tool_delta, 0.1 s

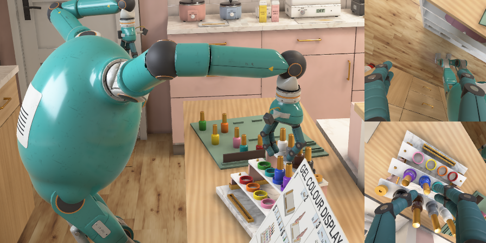R 233 570 1303, -5 100 8, -72 -9 68, 33, tips 0 -24 146, 12 25 146, -12 26 146. L -229 532 2169, 0 100 0, 42 0 -91, 126, tips 0 75 145, 12 -74 147, -12 -74 147. Base. Camera 750, -1 34 94, 100 4 0

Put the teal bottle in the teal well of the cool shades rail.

R493522470500500500502t500498500i500501500m500499500 L500500500 B500500500
